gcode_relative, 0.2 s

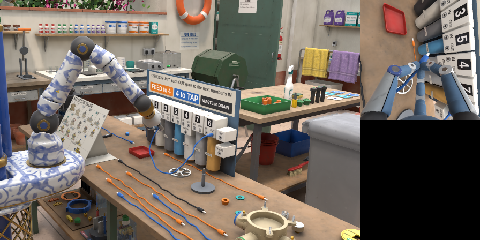R 574 -71 213, 64 44 -63, 75 -54 39, 3, tips 0 -9 146, 7 5 144, -9 7 147. Base. Camera -481 -1533 741, 61 75 -26, 78 -62 4

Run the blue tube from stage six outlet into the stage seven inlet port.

G91 G1 X24.4 Y-28.2 Z6.3 A0.5 B-0.5 C-11.9 S0.0
M100 (thumb) 0.0 3.0 -1.4
M100 (index) -3.5 -1.8 -1.5
M100 (middle) 3.6 -1.9 -2.1
